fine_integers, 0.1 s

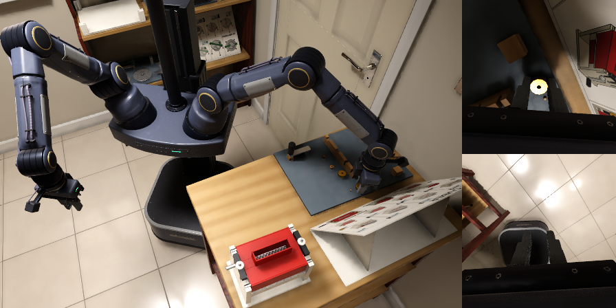R 504 -149 112, 0 0 -100, 5 -100 0, 24. L 209 726 27, 0 0 -100, 100 4 0, 25. Base. Camera 875 444 969, -60 -15 -79, -21 98 -3
50351,-14860,11177,31383,747,17,2357,20940,72615,2651,-21796,-22611,-52,2525,0,0,0

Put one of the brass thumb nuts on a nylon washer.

50350,-14836,11180,31384,747,20,2357,21642,72192,4567,-21794,-22597,-39,0,1,-1,1
